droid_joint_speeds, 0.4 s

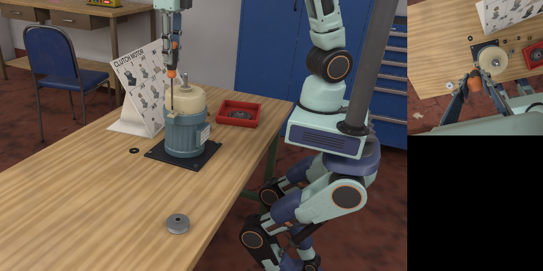R joints -38 17 -2 83 0 80 36, 425 291 350, 1 0 -100, 1 -100 0, 30. Torso joints 264. Base. Camera -41 1136 606, 35 -82 -46, -91 -41 4

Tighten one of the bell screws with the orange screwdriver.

[0.25, 0.02, 0.32, -0.02, -0.07, 0.02, -2.08, 0.83, 0.000, 0.000, 0.000, 0.000]
